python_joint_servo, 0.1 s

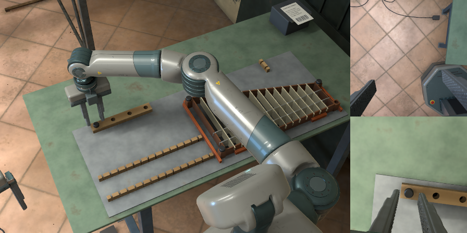R joints 95 8 -98 55 -82 86 60, 754 -37 59, 0 0 -100, -21 -98 0, 36. L joints 129 60 -110 112 -67 97 -130, 505 365 238, 0 0 -100, 0 -100 0, 128. Torso joints 629. Base. Camera -140 324 1257, 49 -38 -79, -61 -79 0
right.servo_j([1.658, 0.132, -1.715, 0.968, -1.425, 1.508, 1.041])
right.gripper.move(0.036)
left.servo_j([2.254, 1.055, -1.912, 1.954, -1.174, 1.693, -2.275])
left.gripper.move(0.128)
torso.move(0.629)
base.move(0.000, 0.000, 0.000)

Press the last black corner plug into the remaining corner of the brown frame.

right.servo_j([1.653, 0.131, -1.717, 0.969, -1.431, 1.499, 1.042])
left.servo_j([2.254, 1.056, -1.912, 1.954, -1.175, 1.692, -2.276])
